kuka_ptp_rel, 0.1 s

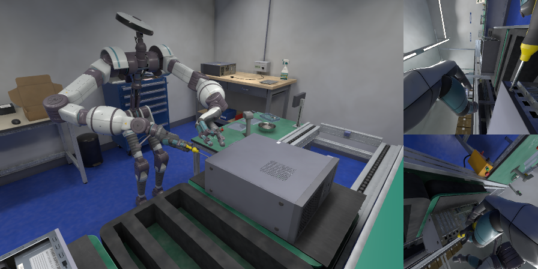R joints 74 59 -69 102 47 -11 -97, 850 -246 1013, 99 9 6, -4 82 -57, 14, tips 21 40 153, 34 73 154, 8 75 154. L joints 98 -4 -72 35 -55 20 65, 1053 -261 1109, 83 -28 -48, 13 94 -32, 24, tips 21 -27 153, 22 -89 155, 9 -54 93. Torso joints 495. Base. Camera 1582 -840 1496, -66 63 -41, 69 72 -1

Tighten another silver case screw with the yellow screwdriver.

R: PTP_REL {A1 -1.62, A2 -0.26, A3 0.78, A4 -1.07, A5 1.47, A6 5.15, A7 2.42}
R: GRIP(0.6)
L: GRIP(23.7)
